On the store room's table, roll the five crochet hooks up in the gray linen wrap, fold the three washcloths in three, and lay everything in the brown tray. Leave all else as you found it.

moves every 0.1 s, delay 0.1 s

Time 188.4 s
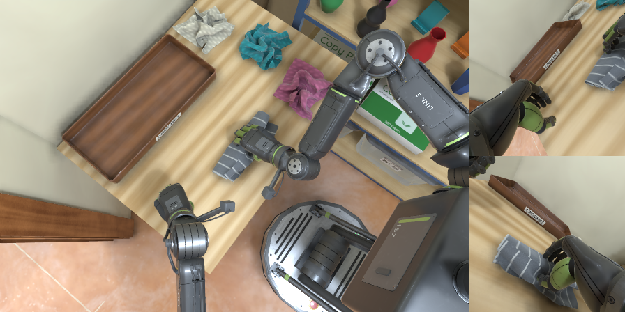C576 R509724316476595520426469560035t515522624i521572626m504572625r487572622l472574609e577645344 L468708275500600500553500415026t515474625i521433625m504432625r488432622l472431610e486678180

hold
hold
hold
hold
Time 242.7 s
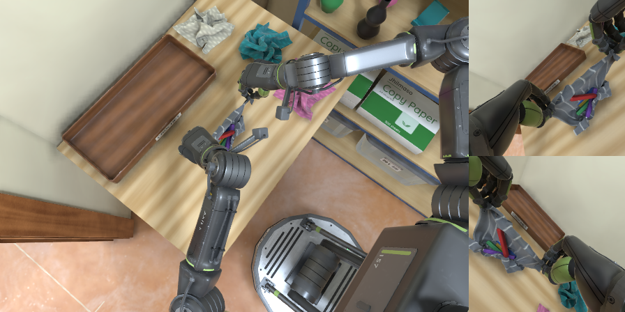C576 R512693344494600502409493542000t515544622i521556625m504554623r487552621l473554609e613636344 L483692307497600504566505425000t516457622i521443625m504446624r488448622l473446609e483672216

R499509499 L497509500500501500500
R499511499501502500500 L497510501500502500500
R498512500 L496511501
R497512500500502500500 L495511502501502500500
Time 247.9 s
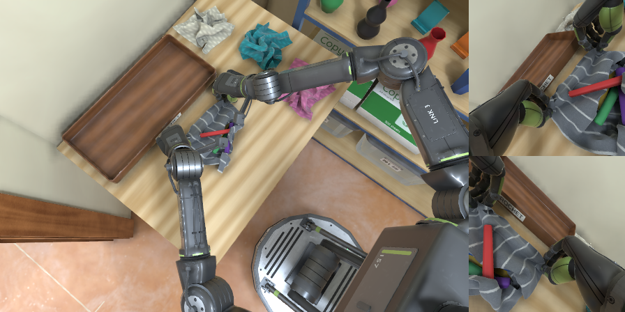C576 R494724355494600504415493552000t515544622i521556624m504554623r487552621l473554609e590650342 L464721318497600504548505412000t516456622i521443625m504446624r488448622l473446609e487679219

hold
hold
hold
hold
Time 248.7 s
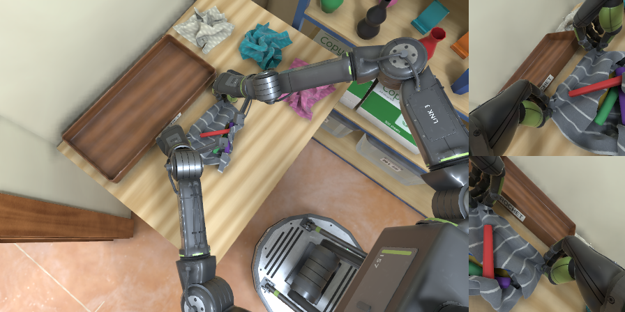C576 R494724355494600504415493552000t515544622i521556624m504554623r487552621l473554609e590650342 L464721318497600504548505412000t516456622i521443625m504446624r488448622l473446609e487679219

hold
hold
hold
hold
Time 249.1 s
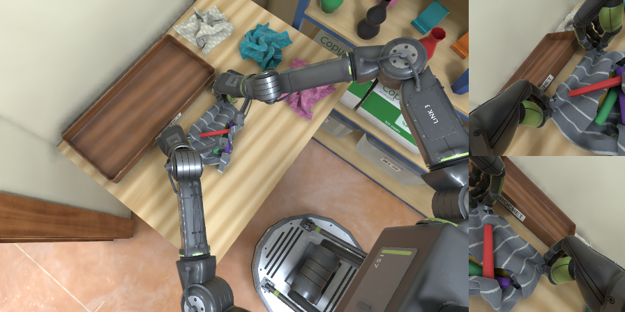C576 R494724355494600504415493552000t515544622i521556624m504554623r487552621l473554609e590650342 L464721318497600504548505412000t516456622i521443625m504446624r488448622l473446609e487679219

hold
hold
hold
hold
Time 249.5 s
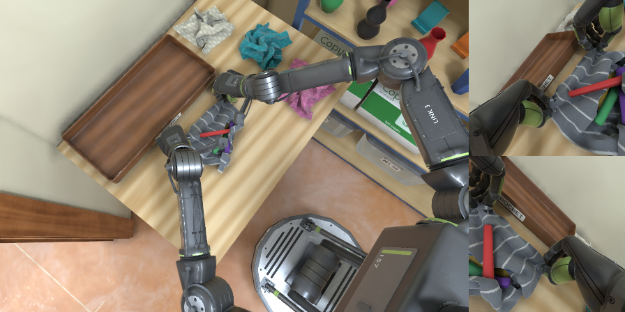C576 R494724355494600504415493552000t515544622i521556624m504554623r487552621l473554609e590650342 L464721318497600504548505412000t516456622i521443625m504446624r488448622l473446609e487679219

hold
hold
hold
hold
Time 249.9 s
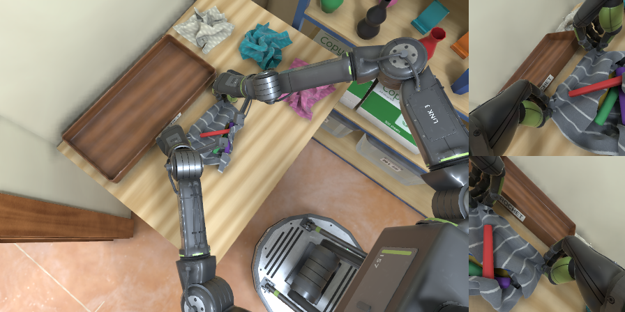C576 R494724355494600504415493552000t515544622i521556624m504554623r487552621l473554609e590650342 L464721318497600504548505412000t516456622i521443625m504446624r488448622l473446609e487679219

hold
hold
hold
hold
hold
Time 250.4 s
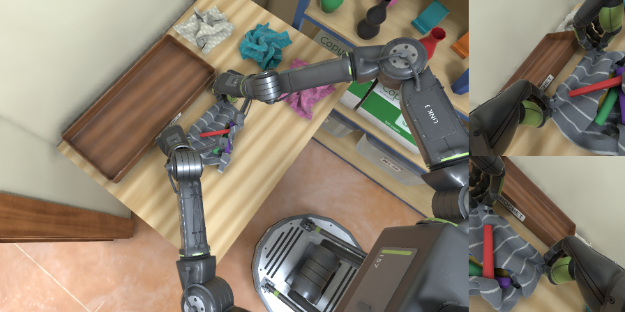C576 R494724355494600504415493552000t515544622i521556624m504554623r487552621l473554609e590650342 L464721318497600504548505412000t516456622i521443625m504446624r488448622l473446609e487679219

hold
hold
hold
hold
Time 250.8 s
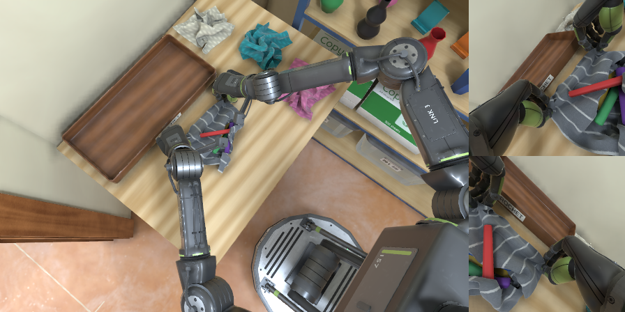C576 R494724355494600504415493552000t515544622i521556624m504554623r487552621l473554609e590650342 L464721318497600504548505412000t516456622i521443625m504446624r488448622l473446609e487679219

hold
hold
hold
hold
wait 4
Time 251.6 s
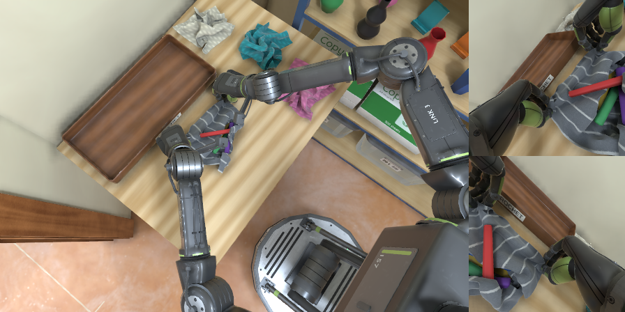C576 R494724355494600504415493552000t515544622i521556624m504554623r487552621l473554609e590650342 L464721318497600504548505412000t516456622i521443625m504446624r488448622l473446609e487679219

hold
hold
hold
hold
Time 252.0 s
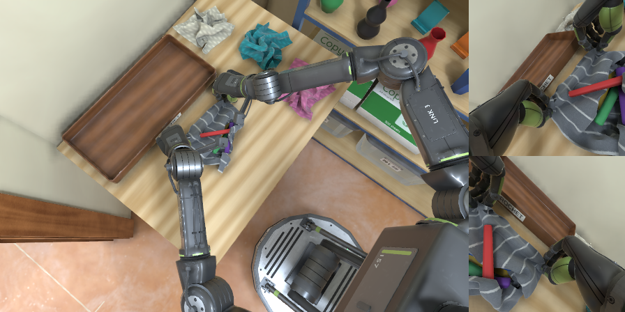C576 R494724355494600504415493552000t515544622i521556624m504554623r487552621l473554609e590650342 L464721318497600504548505412000t516456622i521443625m504446624r488448622l473446609e487679219

hold
hold
hold
hold
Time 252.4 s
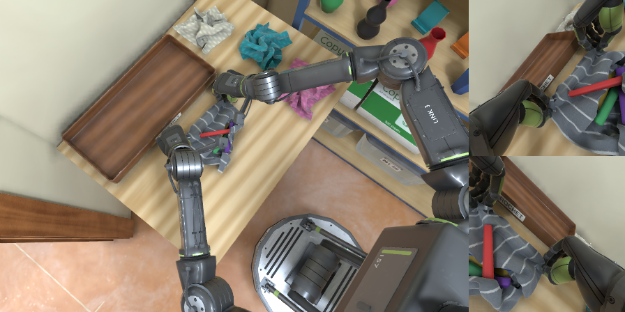C576 R494724355494600504415493552000t515544622i521556624m504554623r487552621l473554609e590650342 L464721318497600504548505412000t516456622i521443625m504446624r488448622l473446609e487679219

hold
hold
hold
hold
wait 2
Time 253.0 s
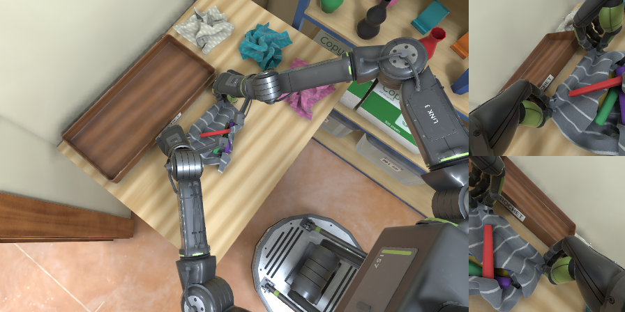C576 R494724355494600504415493552000t515544622i521556624m504554623r487552621l473554609e590650342 L464721318497600504548505412000t516456622i521443625m504446624r488448622l473446609e487679219

hold
hold
hold
hold
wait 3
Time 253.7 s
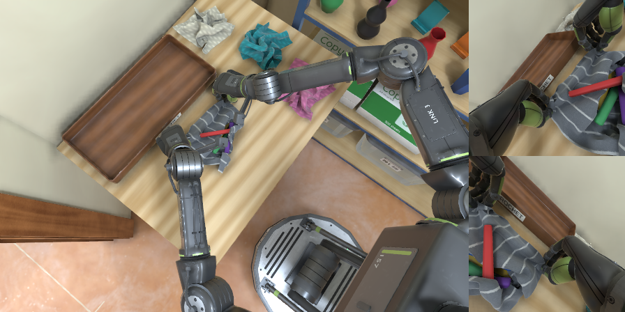C576 R494724355494600504415493552000t515544622i521556624m504554623r487552621l473554609e590650342 L464721318497600504548505412000t516456622i521443625m504446624r488448622l473446609e487679219

hold
hold
hold
hold
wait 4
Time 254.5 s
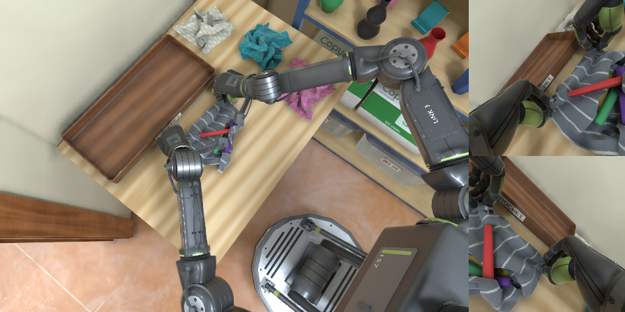C576 R494724355494600504415493552000t515544622i521556624m504554623r487552621l473554609e590650342 L464721318497600504548505412000t516456622i521443625m504446624r488448622l473446609e487679219

hold
hold
hold
hold
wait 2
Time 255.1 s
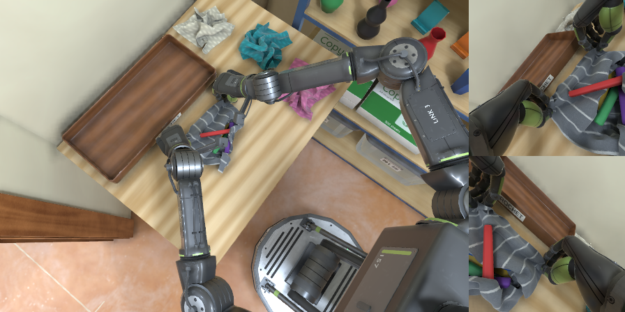C576 R494724355494600504415493552000t515544622i521556624m504554623r487552621l473554609e590650342 L464721318497600504548505412000t516456622i521443625m504446624r488448622l473446609e487679219

hold
hold
hold
hold
hold
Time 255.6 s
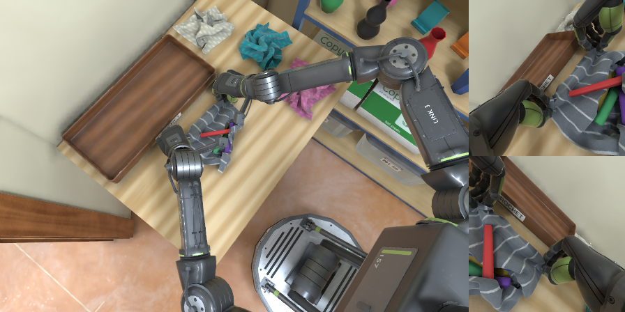C576 R494724355494600504415493552000t515544622i521556624m504554623r487552621l473554609e590650342 L464721318497600504548505412000t516456622i521443625m504446624r488448622l473446609e487679219

hold
hold
hold
hold
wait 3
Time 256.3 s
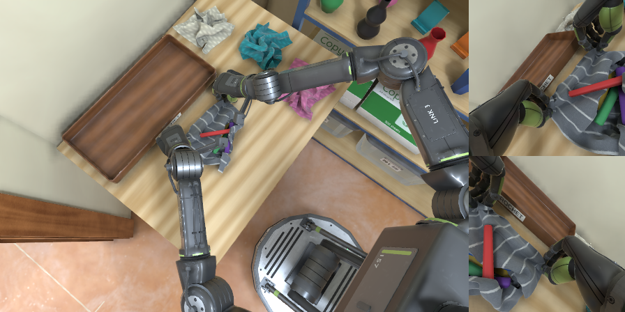C576 R494724355494600504415493552000t515544622i521556624m504554623r487552621l473554609e590650342 L464721318497600504548505412000t516456622i521443625m504446624r488448622l473446609e487679219

hold
hold
hold
hold
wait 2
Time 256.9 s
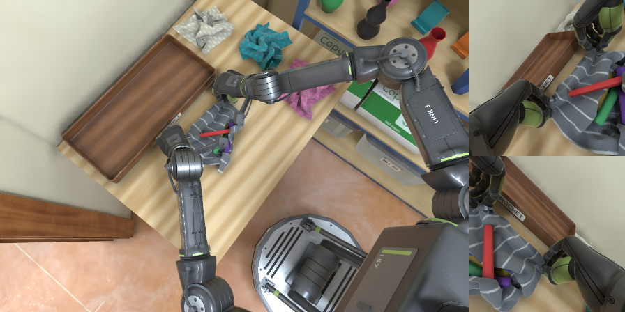C576 R494724355494600504415493552000t515544622i521556624m504554623r487552621l473554609e590650342 L464721318497600504548505412000t516456622i521443625m504446624r488448622l473446609e487679219

hold
hold
hold
hold
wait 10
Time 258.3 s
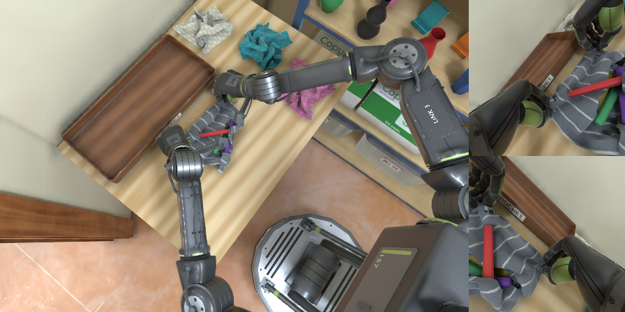C576 R494724355494600504415493552000t515544622i521556624m504554623r487552621l473554609e590650342 L464721318497600504548505412000t516456622i521443625m504446624r488448622l473446609e487679219

hold
hold
hold
hold
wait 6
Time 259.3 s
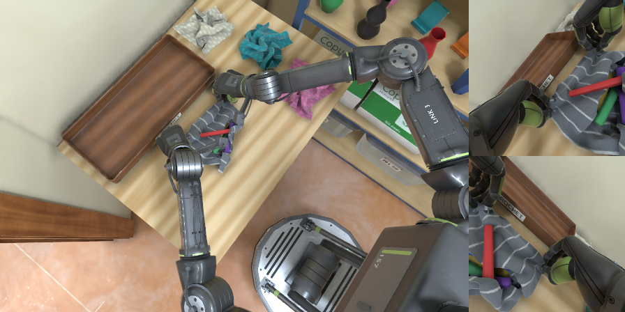C576 R494724355494600504415493552000t515544622i521556624m504554623r487552621l473554609e590650342 L464721318497600504548505412000t516456622i521443625m504446624r488448622l473446609e487679219

hold
hold
hold
hold
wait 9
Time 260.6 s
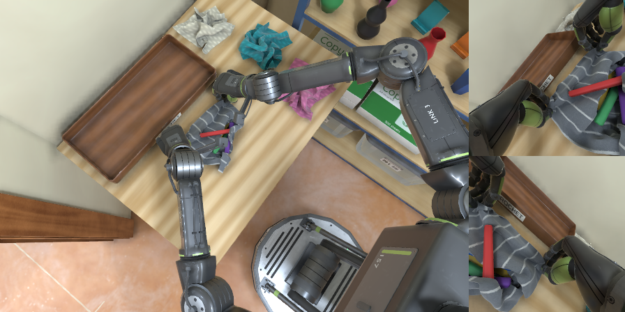C576 R494724355494600504415493552000t515544622i521556624m504554623r487552621l473554609e590650342 L464721318497600504548505412000t516456622i521443625m504446624r488448622l473446609e487679219

hold
hold
hold
hold
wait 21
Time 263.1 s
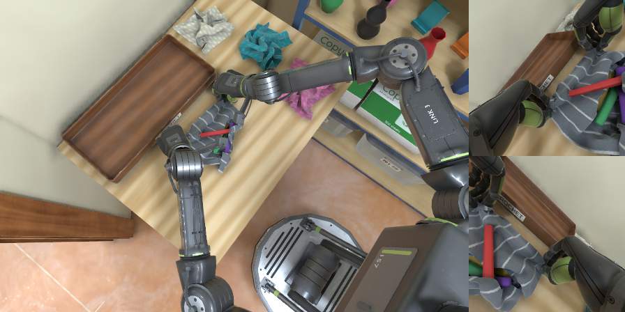C576 R494724355494600504415493552000t515544622i521556624m504554623r487552621l473554609e590650342 L464721318497600504548505412000t516456622i521443625m504446624r488448622l473446609e487679219

hold
Ri500494498l500501500
Rt500499500i500499499m500504501r500505501l499505500
Rt500489502i500506500m500509501r500509500l499509500
Rt500484503i500510501m500511502r500513500l500512500
Rt500485502i500510501r500509500
Rt500492501i500506501r500507500l500507500
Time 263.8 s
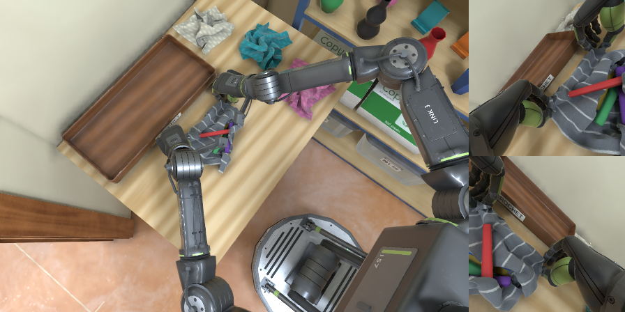C576 R494724355494600504415493552011t515535623i521561624m504562625r487560621l472562609e590650342 L463721318497600504548505412000t516456622i521443625m504446624r488448622l473446609e487679219

Rm500502500
Rl500502500
hold
R500496498
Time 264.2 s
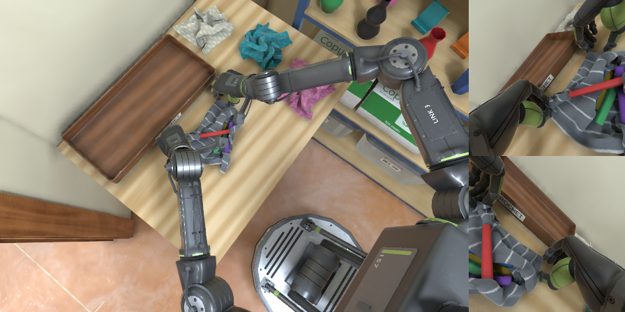C576 R494724355494600504415493552024t515527624i521567625m504566625r487567622l472569609e590650342 L464721318497600504548505412000t516456622i521443625m504446624r488448622l473446609e487679219

R500494498
hold
hold
hold
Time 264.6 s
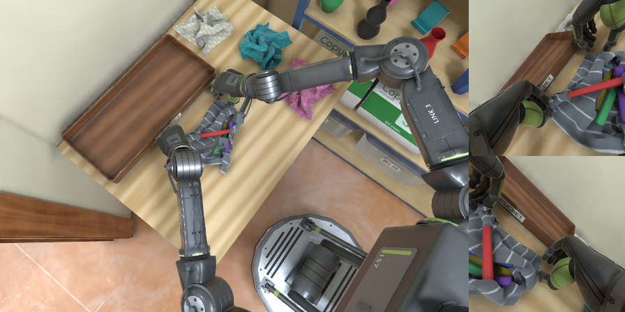C576 R494723355494600504415493552024t515527624i521567625m504567625r487567622l473569609e590649342 L464721318497600504548505412000t516456622i521443625m504446624r488448622l473446609e487679219

hold
hold
hold
hold
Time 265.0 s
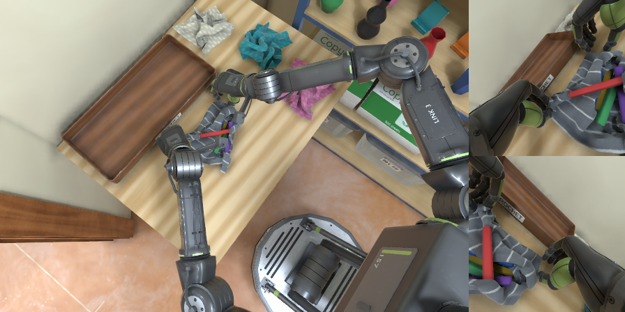C576 R494723355494600504415493552024t515527624i521567625m504567625r487567622l473569609e590649342 L463721318497600504548505412000t516456622i521443625m504446624r488448622l473446609e487679219

hold
hold
hold
hold
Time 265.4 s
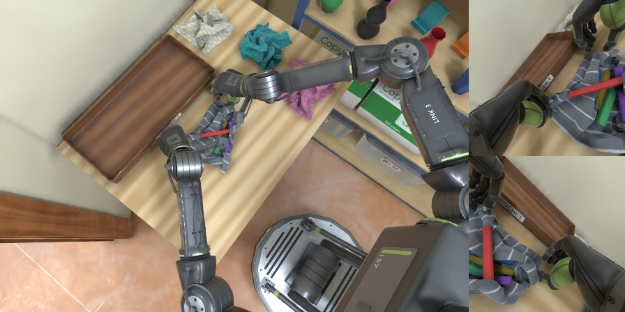C576 R494723355494600504415493552024t515527624i521567625m504567625r487567622l473569609e590649342 L464721318497600504548505412000t516456622i521443625m504446624r488448622l473446609e487679219

hold
R502492499499501499500 L500498498502502499500
R503486499499503499500t500499500i500501500m500501500r500501500l500501500 L500498498504503498500
R503480498499504499500 L499498497505504497500
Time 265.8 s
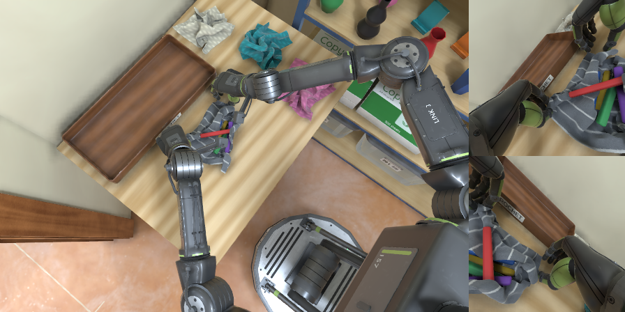C576 R494721355495600503415494553024t515527624i521567625m504567625r487567622l473569609e591648342 L463721318498600506546506412000t516456622i521443625m504446624r488448622l473446609e487680217

R504479496499506498500 L499498497506505497500
R504479493499510498500 L499497497507506497500
R503482490499514498500 L499498497507507496500
R500485485499516498500 L498498497507507496500
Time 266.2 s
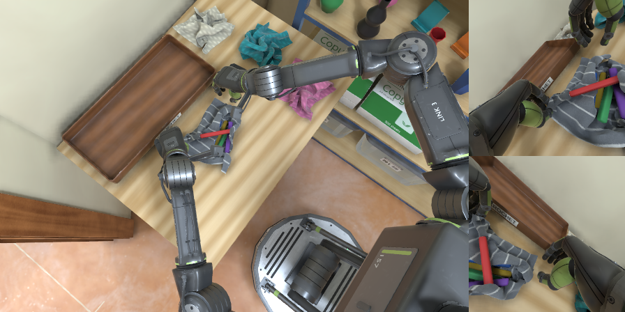C576 R496714354497600502421496561026t515526624i521567625m504568625r487568622l473570609e591645342 L463720318503599513541511409000t516456622i521443625m504446624r488448622l473446609e486682214

R498488482499517498500 L498498497508507496500
R496490479499517499500 L498498497508507495500
R496492478499518499500 L498498497508508495500
R495495477499518499500e475494488 L499497498509508495500
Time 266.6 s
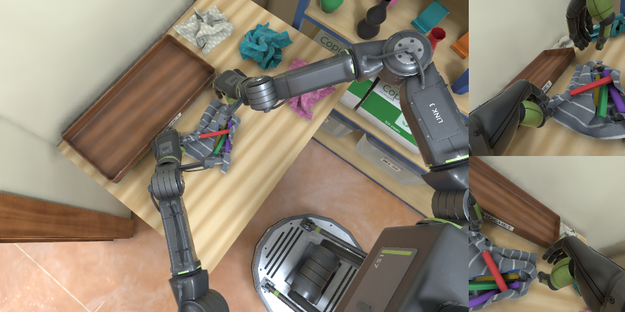C576 R495709347499600501438499578026t515526624i521567625m504568625r487568622l473570609e586641339 L463720318511597523532519407000t516456622i521443625m504446624r488448622l473446609e485684211

R495497477499518500500 L499497497509507495500
R495498477500517500500 L499498497508507496500
R495500477500516499500 L499497498508507496500
R494503478500514499500 L500498498507506496500
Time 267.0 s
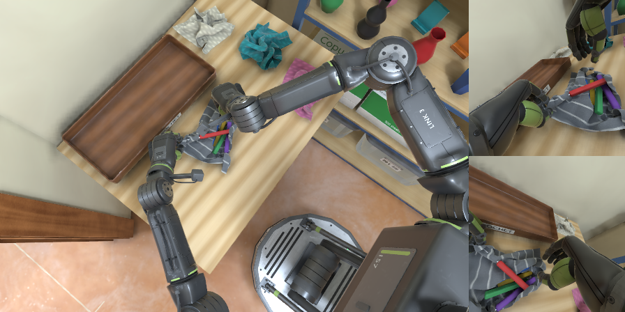C576 R493708336499600500463500593026t515526624i521567625m504568625r487568622l473570609e573640333 L462719318521592534522530407000t516456622i521443625m504446624r488448622l473446609e486688209

R494504481500512500500 L500499498506506497500
R495503483500510500500 L500498499505505497500
R497503486500509500500 L500498499504503498500
R499502491 L500498499502502499500
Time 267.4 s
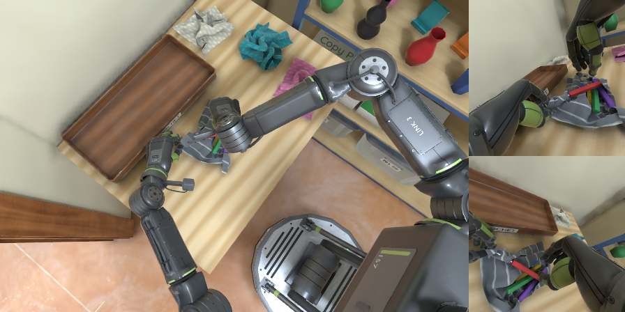C576 R490710329500600500479500598026t515526624i521567625m504568625r487568622l473570609e567641329 L462719318528588539517536408000t516456622i521443625m504446624r488448622l473446609e487689210

hold
hold
hold
hold
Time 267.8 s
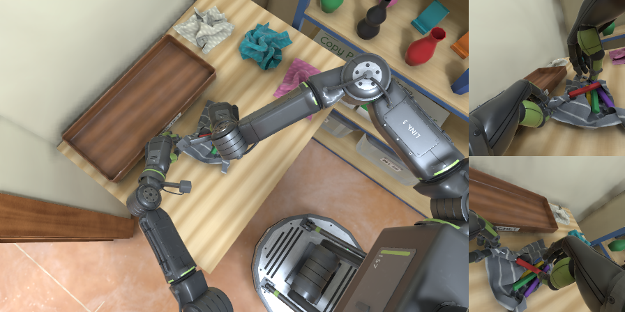C576 R490710327500600500483500599026t515526624i521567625m504568625r487568622l473570609e565641328 L462719318530587540516537408000t516456622i521443625m504446624r488448622l473446609e487689211

hold
hold
R501499500
hold
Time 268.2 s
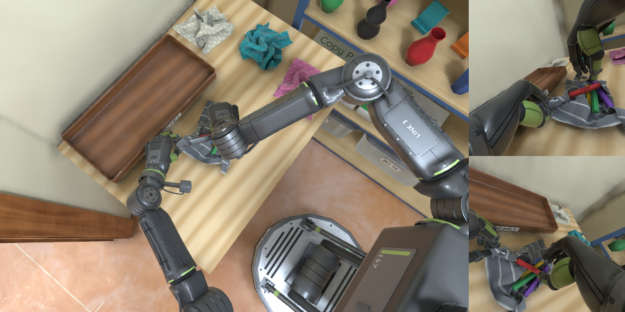C576 R490710327500600500483500599026t515526624i521567625m504568625r487568622l473570609e565641328 L462719318530587540516537408000t516456622i521443625m504446624r488448622l473446609e487689211

hold
hold
hold
hold
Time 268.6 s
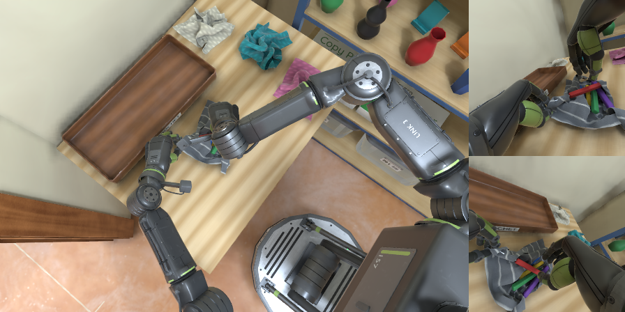C576 R490710328500600500483500599026t515526624i521567625m504568625r487568622l473570609e565641328 L462719318530587540516537408000t516456622i521443625m504446624r488448622l473446609e487688211

hold
hold
hold
hold
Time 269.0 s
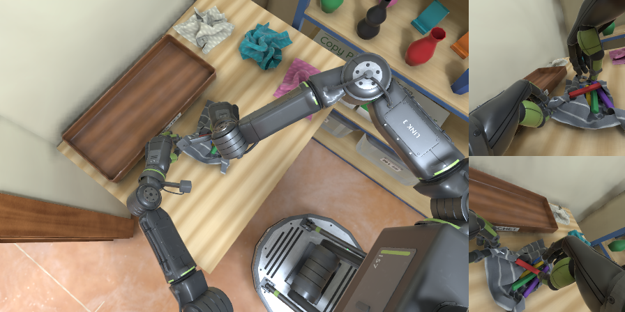C576 R490711328500600500483500599026t515526624i521567625m504568625r487568622l473570609e565641328 L462719318530587540516537408000t516456622i521443625m504446624r488448622l473446609e487688211

hold
hold
hold
hold
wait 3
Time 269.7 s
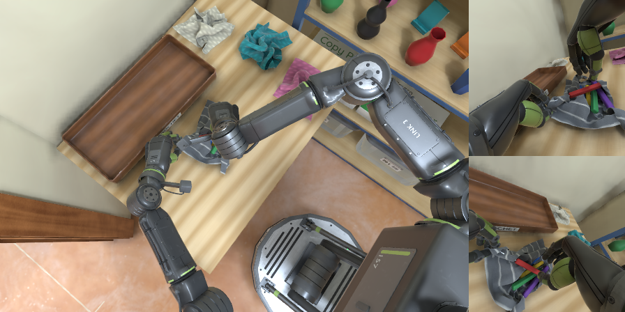C576 R490710328500600500483500599026t515526624i521567625m504568625r487568622l473570609e565641328 L462719318530587540516537408000t516456622i521443625m504446624r488448622l473446609e487689211

hold
hold
hold
hold
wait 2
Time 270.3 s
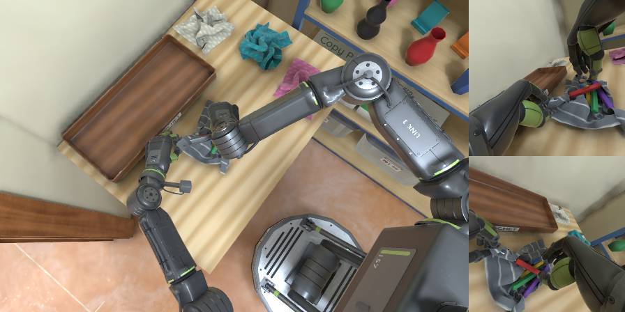C576 R490710328500600500483500599026t515526624i521567625m504568625r487568622l473570609e565641328 L462719318530587540516537408000t516456622i521443625m504446624r488448622l473446609e487689211

hold
hold
hold
hold
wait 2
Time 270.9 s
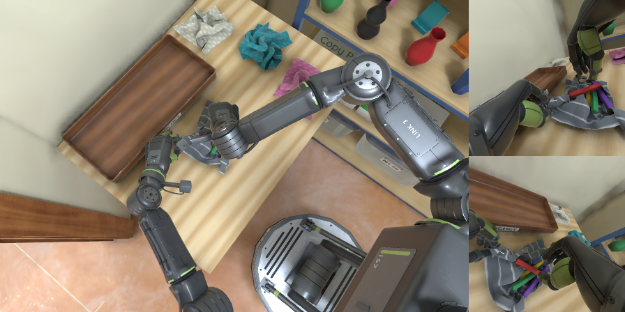C576 R490710328500600500483500599026t515526624i521567625m504568625r487568622l473570609e565641328 L462719318530587540516537408000t516456622i521443625m504446624r488448622l473446609e487689211

hold
hold
hold
hold
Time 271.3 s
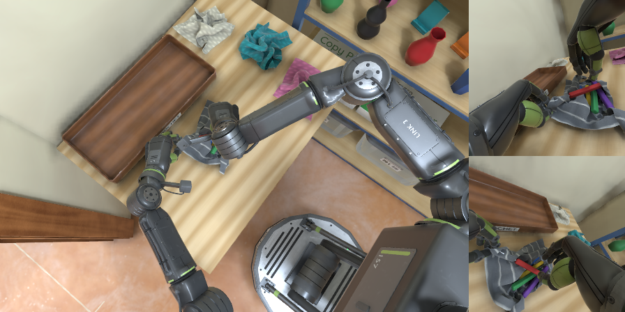C576 R490710328500600500483500599026t515526624i521567625m504568625r487568622l473570609e565641328 L462719318530587540516537408000t516456622i521443625m504446624r488448622l473446609e487689211

hold
hold
hold
hold
hold
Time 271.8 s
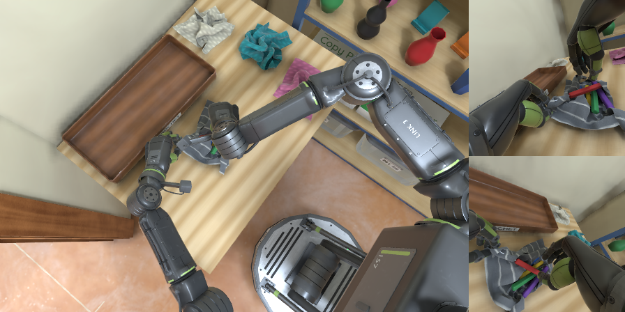C576 R490710328500600500483500599026t515526624i521567625m504568625r487568622l473570609e565641328 L462719318530587540516537408000t516456622i521443625m504446624r488448622l473446609e487689211

hold
hold
hold
hold
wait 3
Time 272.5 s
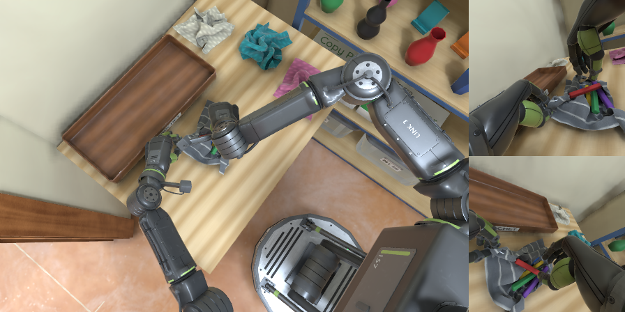C576 R490710328500600500483500599026t515526624i521567625m504568625r487568622l473570609e565641328 L462719318530587540516537408000t516456622i521443625m504446624r488448622l473446609e487689211

hold
hold
hold
hold
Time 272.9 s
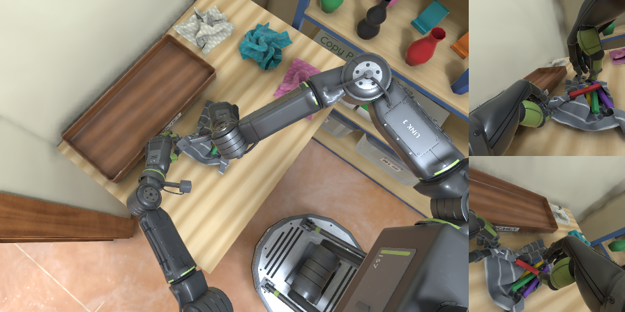C576 R490710328500600500483500599026t515526624i521567625m504568625r487568622l473570609e565641328 L462719318530587540516537408000t516456622i521443625m504446624r488448622l473446609e487688211

hold
hold
hold
hold
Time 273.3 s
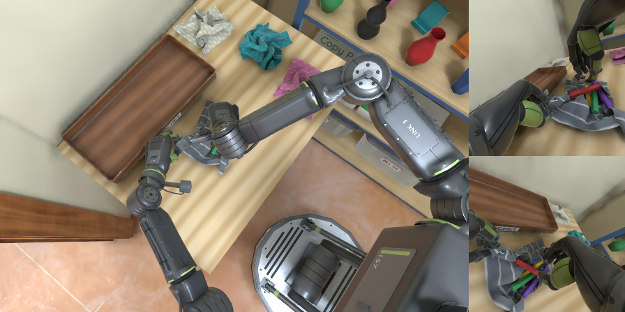C576 R490710328500600500483500599026t515526624i521567625m504568625r487568622l473570609e565641328 L462719318530587540516537408000t516456622i521443625m504446624r488448622l473446609e487689211

hold
hold
hold
hold
